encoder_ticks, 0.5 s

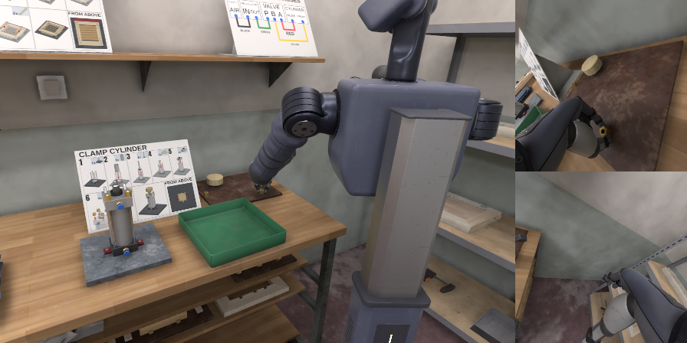R joints 84 34 -70 116 -124 101 -104, 522 -94 368, 0 0 -100, 100 -7 0, 96, tips 15 -12 123, 21 106 124, 4 106 125, -13 107 122, -28 104 102. L joints 37 18 -38 66 -1 -101 105, 586 295 29, 0 0 -100, -11 -99 0, 4, tips 15 -32 124, 16 -59 125, 7 -44 65, -10 -41 58, -21 -41 52. Torso joints 809. Camera -750 363 647, 93 -3 -37, -2 -100 4
3009,2429,1256,3366,632,3203,864,96,15,-12,123,21,106,124,4,106,125,-13,107,122,-28,104,102,2469,2248,1612,2802,2033,904,3245,4,15,-32,124,16,-59,125,7,-44,65,-10,-41,58,-21,-41,52,809

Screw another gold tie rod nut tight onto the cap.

3009,2429,1256,3365,632,3203,863,96,15,-12,123,21,106,124,4,106,125,-13,107,122,-28,104,102,2478,2300,1642,2931,2065,762,3255,0,16,-45,120,18,-48,121,7,-45,63,-11,-42,56,-22,-42,51,808
